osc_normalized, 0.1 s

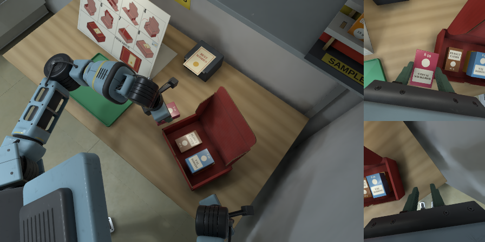R 593 -52 131, 27 4 -96, 11 -99 -1, 30. L 547 328 110, 30 3 -95, 9 -100 0, 54. Base. Camera 450 -45 1003, 15 34 -93, 94 -34 3

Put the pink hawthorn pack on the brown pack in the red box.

[0.000, 0.000, 0.000, 0.000, 0.000, 0.000, 0.46, 0.055, -0.138, 0.000, -0.005, -0.003, 0.018, 0.19, 0.000, 0.000, 0.000]
